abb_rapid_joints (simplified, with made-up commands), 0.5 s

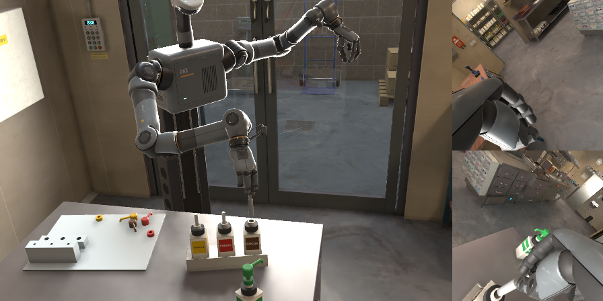R joints 43 29 -35 90 13 -92 66, 682 -180 1154, 2 -1 -100, 89 -46 3, 2, tips 17 36 124, 24 56 124, 6 53 124, -14 42 57. L joints -25 81 54 118 74 -91 37, 427 538 1379, 0 0 -100, -90 -44 0, 5, tips 17 -36 124, 24 -57 125, 6 -57 125, -13 -40 67. Torso joints 856. Base. Camera 1710 -929 1906, -76 49 -43, 57 82 -7
T_ROB_R: MoveAbsJ [43.2,29.5,-35.4,89.9,13.4,-92.2,66.4], v10, fine, tool0;
T_ROB_R: g_MoveTo 1.6;
T_ROB_R: Set_thumb [17.5,36.3,123.7];
T_ROB_R: Set_index [24.3,55.6,124.4];
T_ROB_R: Set_middle [5.6,53.3,124.4];
T_ROB_R: Set_ring [-13.5,42.4,56.7];
T_ROB_L: MoveAbsJ [-25.3,80.6,54.1,118.3,73.9,-90.9,36.7], v10, fine, tool0;
T_ROB_L: g_MoveTo 4.8;
T_ROB_L: Set_thumb [17.1,-36.0,123.6];
T_ROB_L: Set_index [24.4,-57.4,124.9];
T_ROB_L: Set_middle [5.6,-57.3,124.7];
T_ROB_L: Set_ring [-13.1,-40.3,66.7];
Set_torso [855.6];
Set_base [0.0,0.0,0.0];

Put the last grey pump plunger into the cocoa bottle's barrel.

T_ROB_R: MoveAbsJ [41.3,29.3,-37.5,87.6,12.2,-88.1,68.1], v80, fine, tool0;
T_ROB_R: g_MoveTo 0.0;
T_ROB_R: Set_thumb [18.2,49.9,119.4];
T_ROB_R: Set_index [24.2,49.3,122.2];
T_ROB_R: Set_middle [5.6,43.9,119.1];
T_ROB_R: Set_ring [-13.4,42.1,56.4];
T_ROB_L: MoveAbsJ [-25.3,80.8,53.9,118.3,73.9,-90.7,36.8], v10, fine, tool0;
T_ROB_L: g_MoveTo 4.9;
T_ROB_L: Set_thumb [17.2,-36.0,123.6];
T_ROB_L: Set_index [24.4,-56.9,124.8];
T_ROB_L: Set_middle [5.6,-57.7,124.9];
T_ROB_L: Set_ring [-13.1,-40.6,67.0];
